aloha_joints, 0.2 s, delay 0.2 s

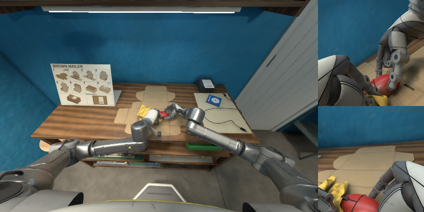R joints 29 39 -56 113 19 -42 91, 589 -19 848, -1 71 -70, 100 2 0, 28, tips 14 20 133, 16 81 135, 7 47 74, -11 45 66. L joints 29 36 -70 120 -19 -68 82, 547 29 848, 37 -20 -91, -89 18 -41, 0, tips 18 -48 133, 28 -57 137, 4 -51 135, -11 -47 129. Torso joints 732. Base. Head 3 47. Camera 132 4 1430, 68 3 -74, 5 -100 0
[0.515, 0.621, -1.230, 2.091, -0.340, -1.193, 1.430, 0.00, 0.018, -0.048, 0.133, 0.028, -0.057, 0.137, 0.004, -0.051, 0.135, -0.011, -0.047, 0.129, 0.499, 0.679, -0.976, 1.966, 0.325, -0.726, 1.593, 0.27, 0.014, 0.020, 0.133, 0.016, 0.081, 0.135, 0.007, 0.047, 0.074, -0.011, 0.045, 0.066, 0.732, 0.000, 0.000, 0.000, 0.046, 0.827]

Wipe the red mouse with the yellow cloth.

[0.520, 0.634, -1.220, 2.071, -0.325, -1.164, 1.437, 0.00, 0.020, -0.068, 0.125, 0.021, -0.039, 0.129, 0.005, -0.044, 0.131, -0.011, -0.048, 0.130, 0.495, 0.672, -0.979, 1.955, 0.319, -0.725, 1.592, 0.12, 0.017, 0.030, 0.132, 0.017, 0.069, 0.134, 0.007, 0.047, 0.073, -0.011, 0.045, 0.065, 0.731, 0.000, 0.000, 0.000, 0.046, 0.827]
